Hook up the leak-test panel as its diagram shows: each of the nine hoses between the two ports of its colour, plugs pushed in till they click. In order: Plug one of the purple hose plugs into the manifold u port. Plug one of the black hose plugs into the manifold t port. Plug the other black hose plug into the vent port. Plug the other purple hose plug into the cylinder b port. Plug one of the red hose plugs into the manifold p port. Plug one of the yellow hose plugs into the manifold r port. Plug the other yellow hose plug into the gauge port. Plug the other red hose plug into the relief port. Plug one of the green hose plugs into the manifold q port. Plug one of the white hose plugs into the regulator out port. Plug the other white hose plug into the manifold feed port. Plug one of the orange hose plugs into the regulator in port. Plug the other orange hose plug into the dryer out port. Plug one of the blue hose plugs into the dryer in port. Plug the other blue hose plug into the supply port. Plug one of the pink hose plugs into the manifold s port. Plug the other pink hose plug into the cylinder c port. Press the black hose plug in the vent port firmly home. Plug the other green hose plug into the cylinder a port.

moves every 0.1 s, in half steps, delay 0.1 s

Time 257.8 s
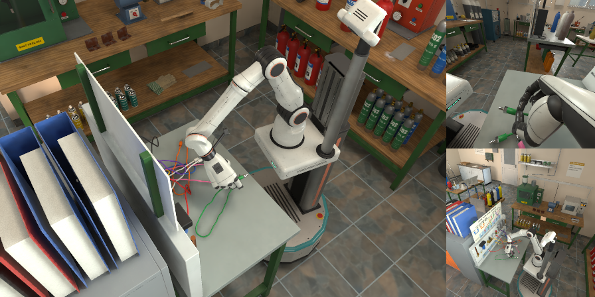C550 R520830479538589525539509408000t528554654i531574658m509564589r485561579l468560572e548705527

R494484485499536508500
R492484485499536506500
R492484485499534506500
R494484485499534506500
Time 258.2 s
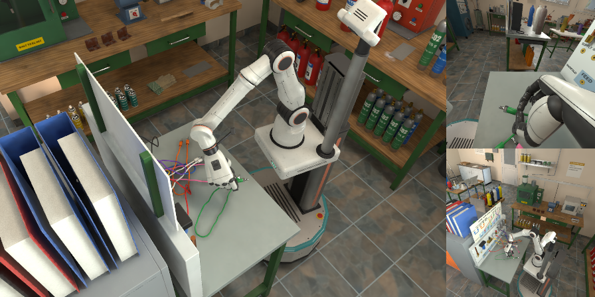C550 R518827475539591515513511401000t526555654i528574657m509564589r485561579l468560572e555701532

R494484485499536506500
R494484487497534504500
R492484485497534504500
R494484485497534504500
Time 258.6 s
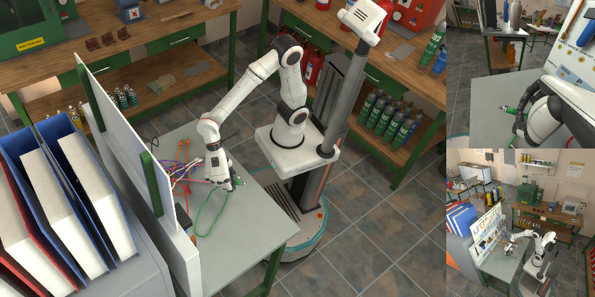C550 R517823470539592504486511402000t526555654i528574657m509564589r485561579l468560572e563698536

R494484485498534502500
R494484485496536501500
R494484485496536501500
R494484485496534499500
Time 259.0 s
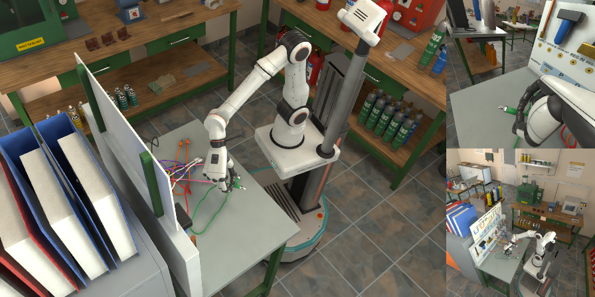C550 R515820466538592492460509409000t526555654i528574657m509564589r485561579l468560572e571696539

R494484483494534499500
R494484483494534499500
R494484485494534497500
R492484485492534497500
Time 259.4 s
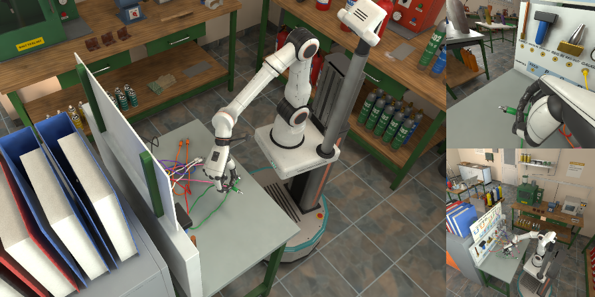C550 R513817461536591479437507422000t526555654i528574657m509564589r485561579l468560572e578695543

R492486485492534497500
R490486483492534497500
R490488483493532495500
R488488484493534495500
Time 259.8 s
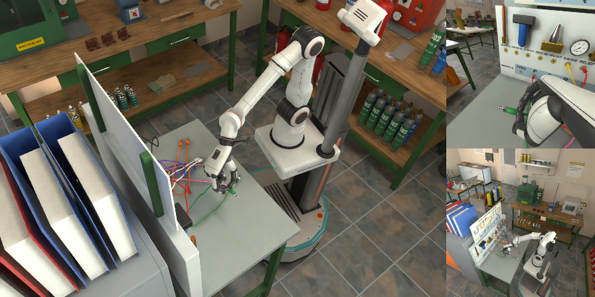C550 R511814456532588465420506441000t526555654i528574657m509564589r485561579l468560572e583695545

R486490484493534493500
R482492486493532493500
R478496485493532495500
R470502486499528504500
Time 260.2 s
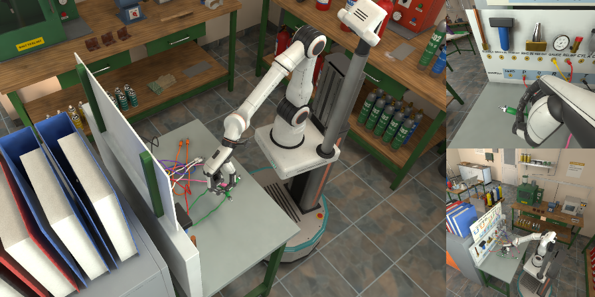C550 R507812452527584453408508462000t526555654i528574657m509564589r485561579l468560572e585695547

R464506485508520515500
R465506489514510520500
R472508494517502522500
R474508497517498524500
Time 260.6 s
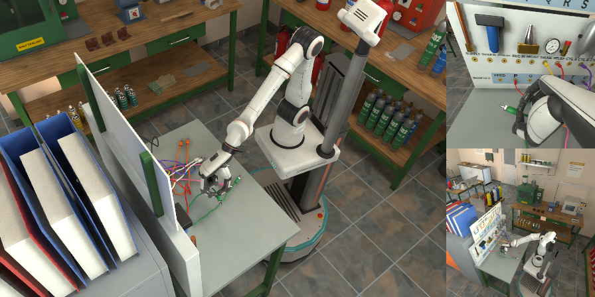C550 R498814449512589456403500474000t526555654i528574657m509564589r485561579l468560572e583695545

R474508497517498522500
R470512498518504518500
R466518500514514516500
R470518500507524511500
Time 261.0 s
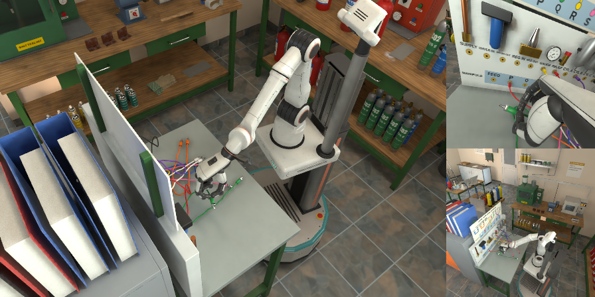C550 R491818449498595468404489475000t526555654i528574658m509564589r485561579l468560572e579695541

R476512501496530503500
R481512504490532499500
R483512504488532496500
R483512504488532496500
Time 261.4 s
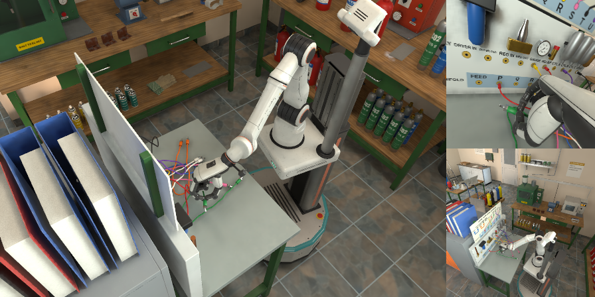C550 R485821449489594466401488498000t526555654i528574658m509564589r485561579l468560572e574696535

R483512504488532496500
R483514504490532499500
R483514504490532499500
R485512504488532498500
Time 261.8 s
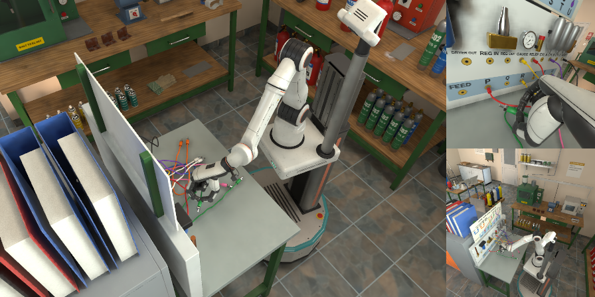C550 R481824450482591462403491524000t526555654i528574658m509564589r485561579l468560572e571698529

R485512504490532499500
R485514506490534501500
R485514504490532501500
R487516506492532501500
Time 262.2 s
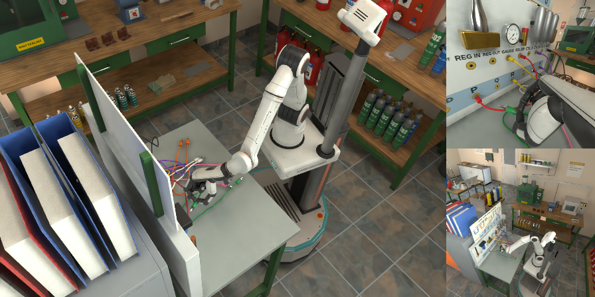C550 R477827450473587460412495548000t526555654i528574658m509564589r485561579l468560572e567700523

R483516506492534503500
R483518506492534503500
R479518503492532503500
R474520501491532505500
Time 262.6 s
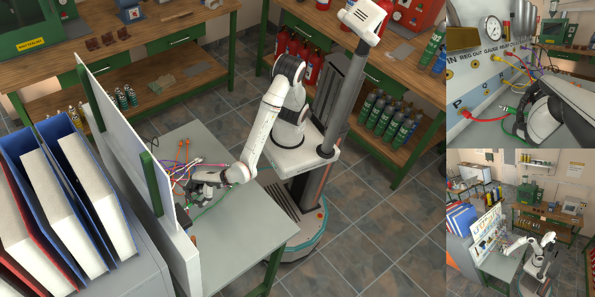C550 R473831451461584462427497569000t526555654i528574658m509564589r485561579l468560572e563703515

R466522498491532505500
R461520491494524503500
R456516484496514503500
R456512478
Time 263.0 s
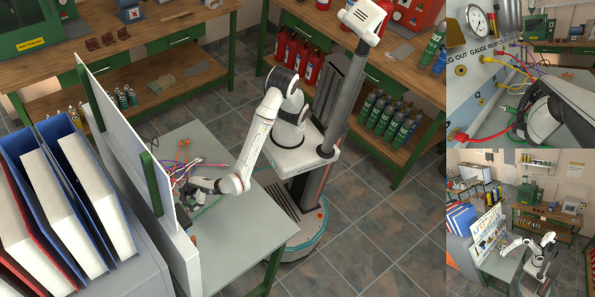C550 R464836449451581466443500582000t526555654i528574658m509564589r485561579l468560572e557710505

R461508477
R465504477
R468502480
R476500487
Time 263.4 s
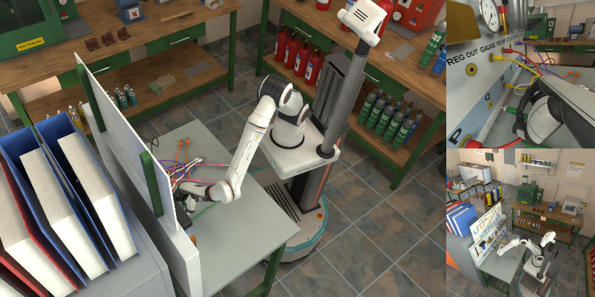C550 R455838444450580467444500583000t526555654i528574658m509564589r485561579l468560572e552715500

hold
hold
hold
hold
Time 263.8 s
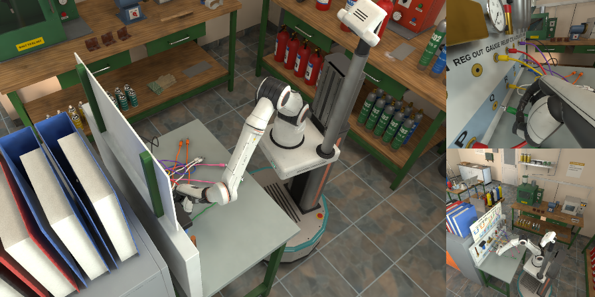C550 R453838442450580467444500583000t526555654i528574658m509564589r485561579l468560572e550717499

R500498502
R496498503502496498500
R490498503505492495500
R487498504507488491500
R487496504508488489500
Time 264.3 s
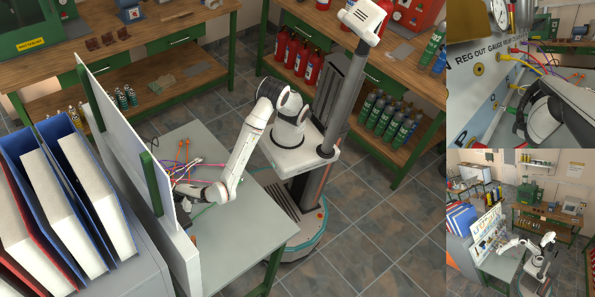C550 R452838442453582467442499581000t526555654i528574658m509564589r485561579l468560572e549717499

R487496504505490491500
R488496502503492494500
R492496499
R496496499
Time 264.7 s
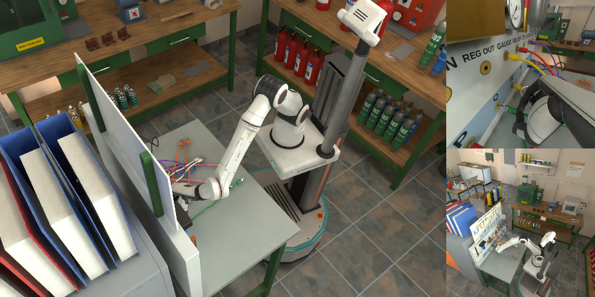C550 R449839443462586467435500576000t526555654i528574658m509564589r485561579l468560572e548717501

R496496497
R494496497
hold
hold
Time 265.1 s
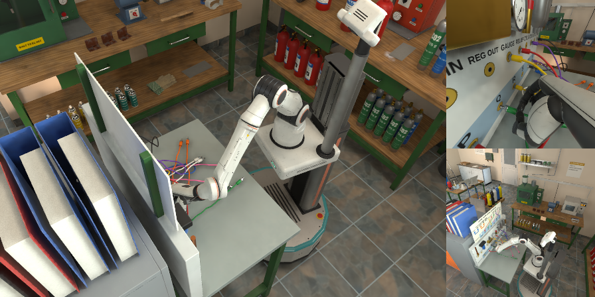C550 R448838441462586467435500576000t526555654i528574658m509564589r485561579l468560572e547717501

hold
hold
hold
Rt500513494i501486491
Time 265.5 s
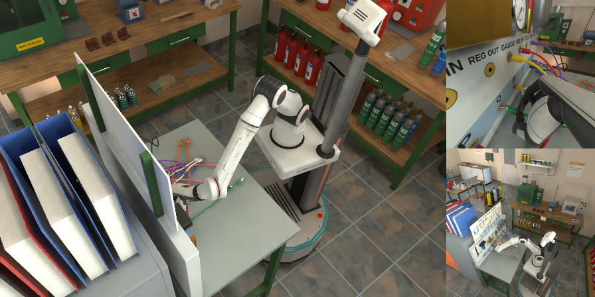C550 R448838442462586467435500576000t526555654i528574658m509564589r485561579l468560572e547717501

hold
R502496500497502504500t501516492i502484489
R503496496493506509500t501519490i502481487
R504496497491506511500t502520489i503479486
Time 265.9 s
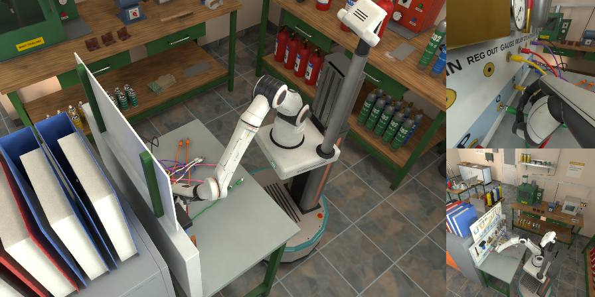C550 R448838442461586467436500576000t526555654i528574658m509564589r485561579l468560572e547717501

R504496499491506511500t502517491i504482488m500500499
R503494496490508513500t501513494i503486491m500501498r500501499l500501499
R503496494490508513500t501512494i503487492
Rt501514493i503485490m499500500l501500500
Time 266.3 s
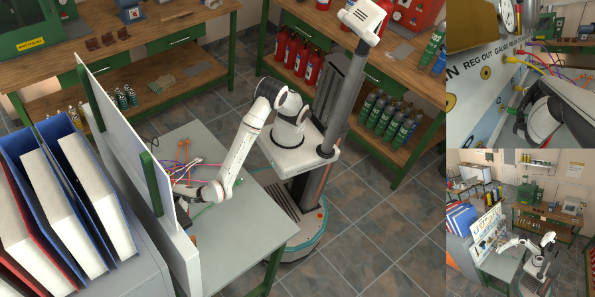C550 R448837440452580464440500580000t525555655i527574658m509564588r485561579l468560572e548718499

R500496500497500504500t502516492i504483489m500499501
Rt502518490i504481487r500500501l501499501
Rt503520489i505479486
Rt503521488i505478485m500500501
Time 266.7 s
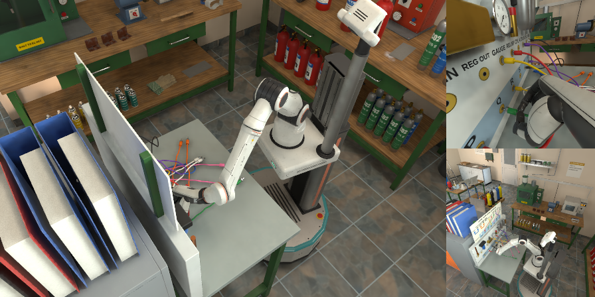C550 R448837440448577462441500581000t525555655i526574658m509564588r486562579l468560571e548718498

hold
hold
R498496500497500504500
R496494497495500505500
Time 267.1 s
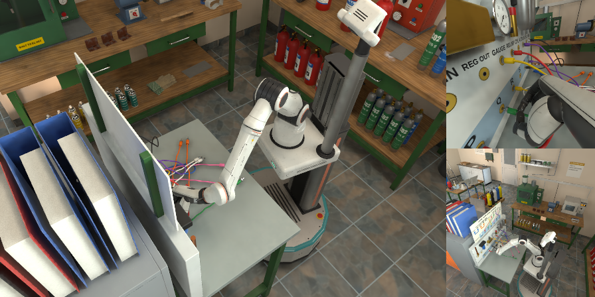C550 R448837440448576462441500581000t525555655i526574658m509564589r486561579l468560572e548718498

R495494495
R493496495498500502500
R489496492
R491498495
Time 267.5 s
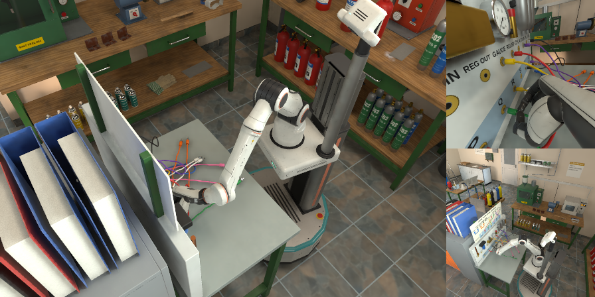C550 R447837439446575461441500581000t525555655i526574658m509564589r486561579l468560572e548718498

R489494492
R487496492
R485496490
R483496488
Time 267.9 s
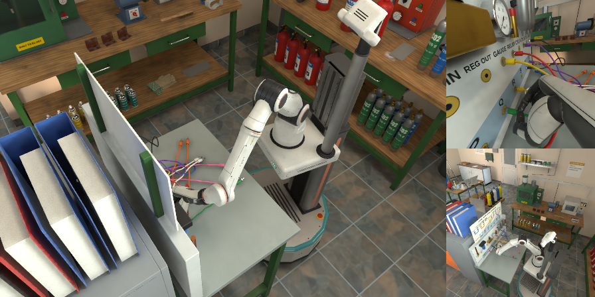C550 R447837439446575461441500581000t525555654i526574658m509564589r486561579l468560572e548719498

R483496488
R485496488
R483496488
R485496490
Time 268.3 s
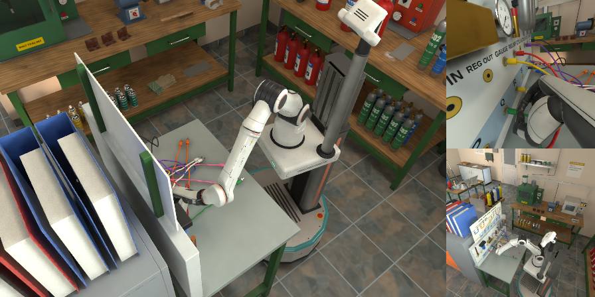C550 R446837438446575461442500581000t525555654i526574657m509564589r486561579l468560572e547720497

R491496493
R498496498
R502496500
R505498505
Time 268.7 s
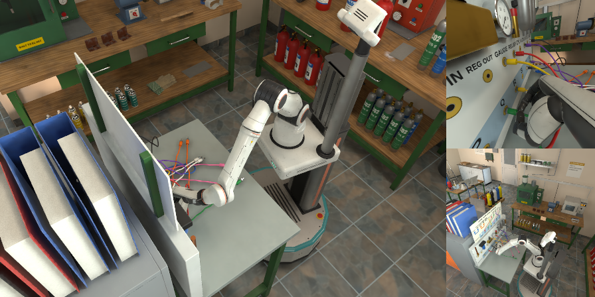C550 R446836438446574461441500581000t525555654i526574658m509564589r486561579l468560572e547719497

hold
Rt503520489i505480486
Ri505479486
Rt503521488i505478485
hold
Rt503522488i505478484
hold
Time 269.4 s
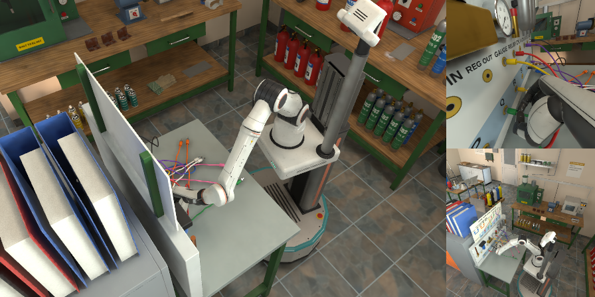C550 R446837438446575461441500581000t525555655i526574658m509564589r486561579l468560572e548719498

hold
Rt502519489i504481486m500500501r500499501l501499501
Rt501507495i502494493m500500503r500499502l501498505
Rt500493499i499510498m500498509r500498507l501497509
Rt500488500i498515499m499498514r500498508l501498507
Rt499486501i497517500m499498511l501499505
Rt499492501i498508501m500500507l501500504
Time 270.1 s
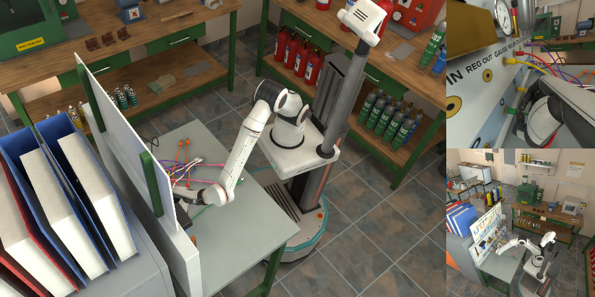C550 R446837438446575461441500581000t525550654i526582656m509562598r486559586l469556580e548719498

R502498502t500498500r500500503l501500505
Rt500501500i500499500r500500503l501500506
R509488507r500500503l501499505
R520472517r500499502
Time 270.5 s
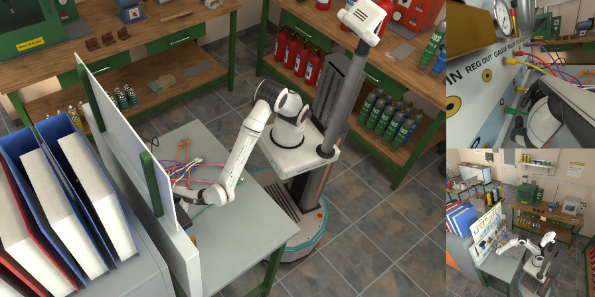C550 R447836438446575461441500581012t524543654i524591657m509561605r486558591l470556585e548719498

R537458529r500499502
R553454539r500499501
R561456544502496500500l500500498
R561464546508486497500
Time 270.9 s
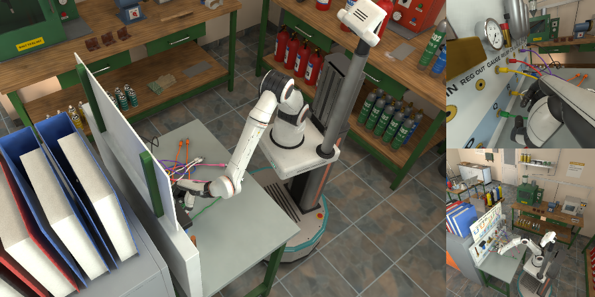C550 R454829444446574460441500581011t524544655i525590656m509562605r486558594l470555588e554711504

R551468543513476496500l500500498
R538470535515470496500l500501498
R525472527516468498500
R517474522516468498500l500500499
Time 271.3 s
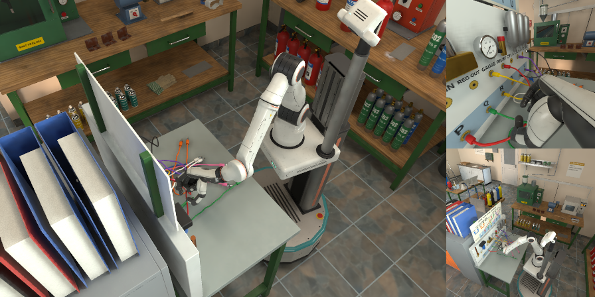C550 R466822452454578459429495570011t524544655i525590656m509562605r486557594l470555586e564702517

R512476518516468500500
R510476515516468502500
R508476515516468502500
R506474515516468502500
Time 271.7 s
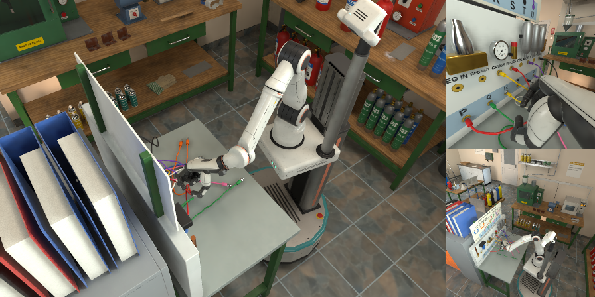C550 R469817456464584459414487549011t524544655i525590656m509562605r486557594l470555585e569698528

R506476515516470504500
R506478517516472504500
R504480519517470506500
R503482521519472507500
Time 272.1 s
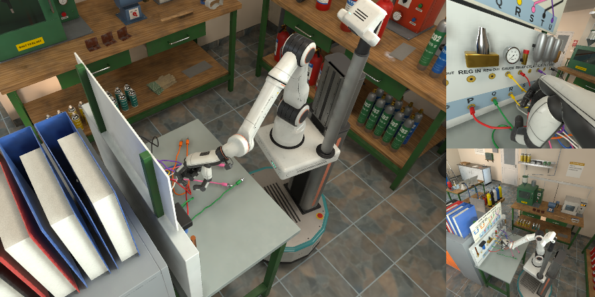C550 R471812459472588462405480525011t524544655i525590656m509562605r486557594l470555585e575696536

R503484523519472507500
R503488525520472505500
R501490526520472505500
R501492526520474505500
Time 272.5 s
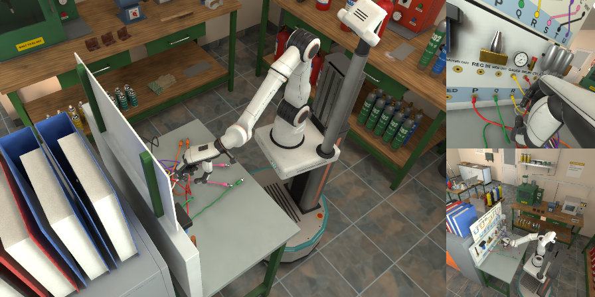C550 R472810464475592470404474499011t524544655i525590656m509562605r486557594l470555585e579695542

R502494534516476502500
R500494548507482493500
R497496566492496481500
R496496578472514468500
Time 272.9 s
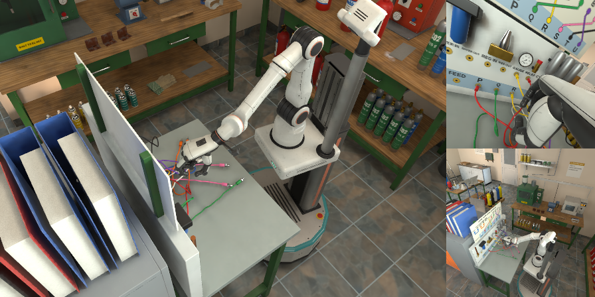C550 R472809472480595477406475479011t524544655i525590656m509562605r486557594l470555585e583695546

R498498580468518466500
R497500572479506473500
R498504558492492483500
R498502544505478493500
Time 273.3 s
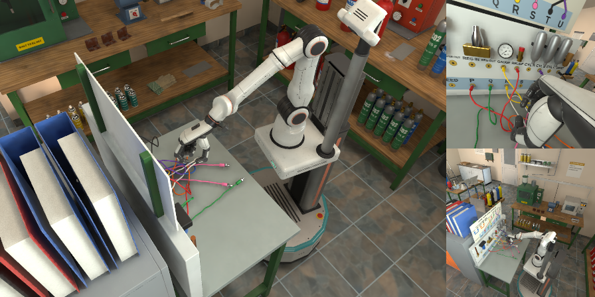C550 R472807487499592460401494488011t524544655i525590656m509562605r486557594l470555585e587695547

R497500536512470498500
R498498532514468500500
R498498530512468500500
R498498530512466500500
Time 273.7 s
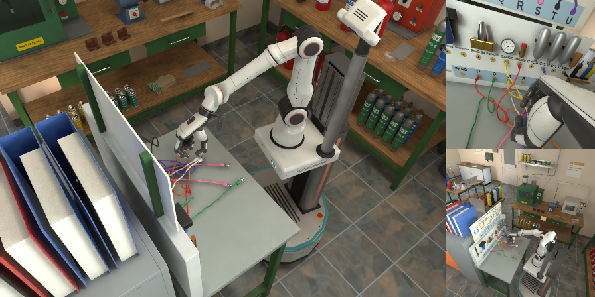C550 R472808496509594466405498469011t524544655i525590656m509562605r486557594l470555585e583695546

R498498528510466499500
R498498528510468499500
R498498528510466499500
R498498528508466499500
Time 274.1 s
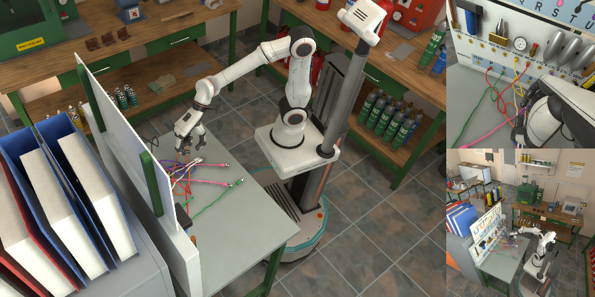C550 R473807503516596477416501446011t524544655i525590656m509562605r486557594l470555585e577695546

R499498526508466497500
R499498526508466497500
R499498526506466497500
R498498528506466497500
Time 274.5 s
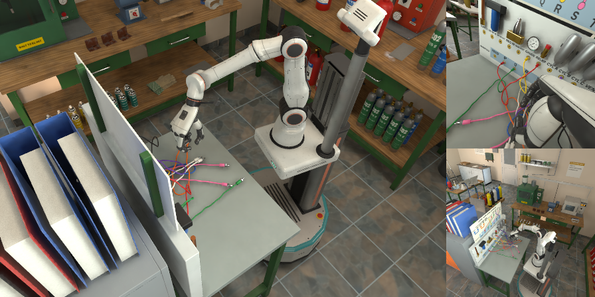C550 R472807509521597488433506426011t524544655i525590656m509562605r486557594l470555585e569696546

R498498528507466495500
R499500524505468495500
R499502526505466495500
R497502526505466493500
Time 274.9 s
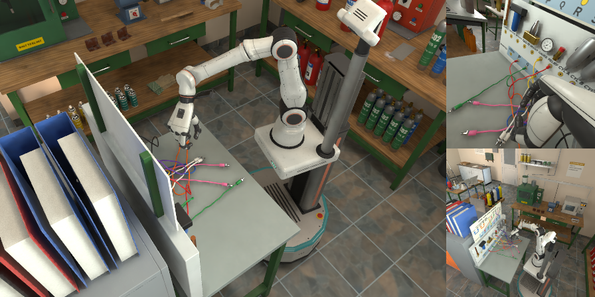C550 R472807516525597499455510411011t524544655i525590656m509562605r486557594l470555585e560698547

R493506521505466491500
R490514517503466490500
R489518509501466490500
R488518498501466490500
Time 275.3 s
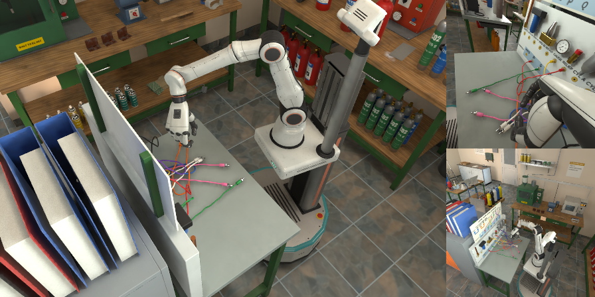C550 R471809521529595509480515403011t524544655i525590656m509562605r486557594l470555585e549702547

R487518490501466490500
R490518485501466490500
R490518485501468490500
R490516483501468490500
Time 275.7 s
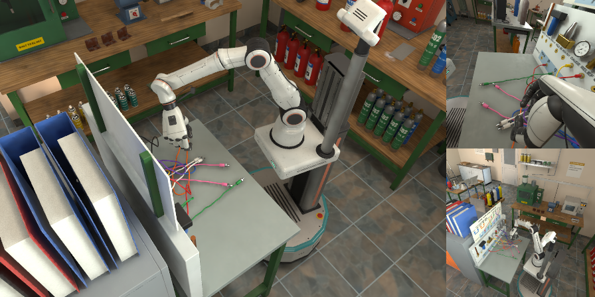C550 R468813521532593517507516402011t524544655i525590656m509562605r486557594l470555585e536709545

R490516481499468490500
R490518481499468490500
R490520481499468490500
R489520478500468488500
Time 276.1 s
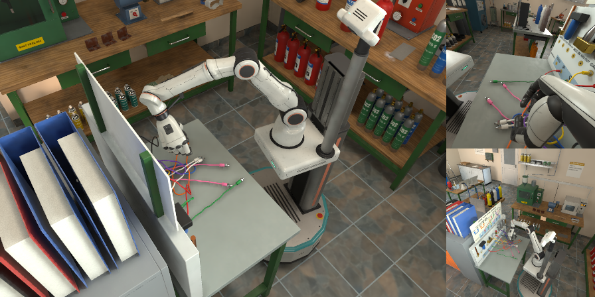C550 R466816517533591525533514407011t524544655i525590656m509562605r486557594l470555585e525718540

R488526480498468486500
R488536486498470484500
R490550497498476482500
R496568512499484480500
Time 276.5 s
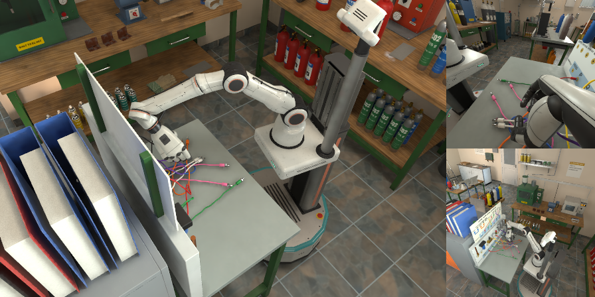C550 R463822513535588532556508417011t524544655i525590656m509562605r486557594l470555585e514731534

R506576519500492482500
R512570518501498490500
R513558512
R513546510500500500500
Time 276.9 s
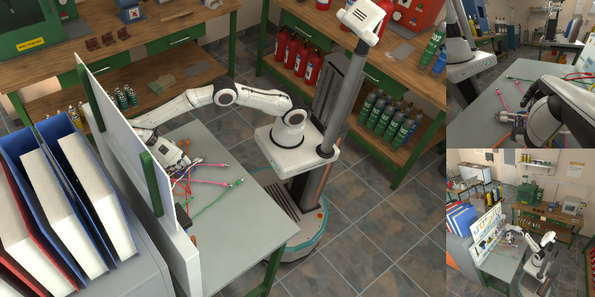C550 R464837516544583535562500422011t524544655i525590656m509562605r486557594l470555585e505746533

R509530505
R504512503
hold
hold
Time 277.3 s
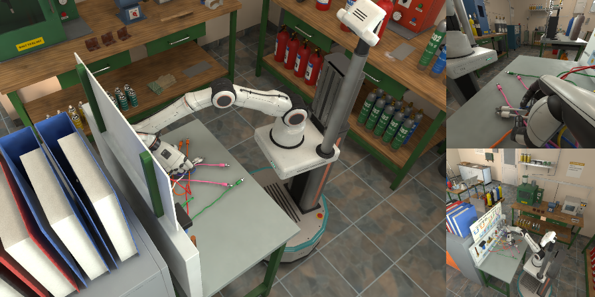C550 R465845517544583535562500422011t524544655i525590656m509562605r486557594l470555585e504748533

hold
Rl501500500
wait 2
R515506512500494500500t500504500i501495500
R526514519500490500500
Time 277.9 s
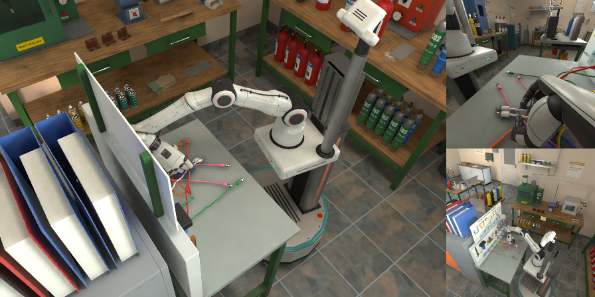C550 R465845517544583535562500422011t524544655i525590656m509562605r486557594l470555585e504748533

R526516519502490500500t500504500i501495500
R520518517502492500500t500503500i500497500
R513518510
R507516505t500500499i500498499
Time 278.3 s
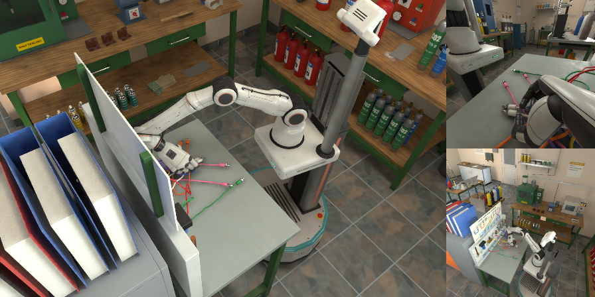C550 R470849521541583538568500427004t524548655i526585657m509562605r486557594l470555585e505745533

R506510503t501506496i502492496m500500497r500500497l500501497
Rt500500499i500499500m500500501r499500500l500501500
R503504504t501506498i501494498m500500498r500500498l500500498
Rt499498503i498504503m499500502r500500502l500499502
